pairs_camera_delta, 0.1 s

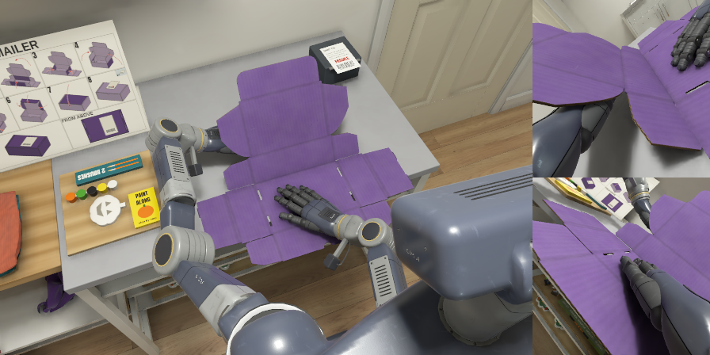R 93 128 1070, -27 38 88, -66 -75 11, 32, tips 56 104 75, 27 145 95, 5 157 97, -17 149 93, -40 125 83. L -72 -52 1131, 28 43 86, -86 50 3, 29, tips 52 -104 75, 27 -143 96, 5 -154 102, -18 -145 98, -40 -123 85. Base. Camera 1715, -2 -56 -83

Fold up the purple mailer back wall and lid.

R: position x=+3 y=+1 z=-2 rotation rx=-0.1 ry=+0.1 rz=-0.1 grip=-5 thumb thumb_x=-1 thumb_y=+0 thumb_z=+0 index index_x=+0 index_y=-3 index_z=+4 middle middle_x=-1 middle_y=-6 middle_z=+8 ring ring_x=-1 ring_y=-8 ring_z=+9 little little_x=-1 little_y=-4 little_z=+5 | L: position x=-5 y=-1 z=+3 rotation rx=+0.4 ry=-1.3 rz=-1.9 grip=+1 thumb thumb_x=+4 thumb_y=+0 thumb_z=-2 index index_x=+0 index_y=+0 index_z=+0 middle middle_x=+0 middle_y=+0 middle_z=+0 ring ring_x=+0 ring_y=+0 ring_z=-1 little little_x=+0 little_y=+0 little_z=+1 | base forward=+0 left=+0 turn_left=+0.0
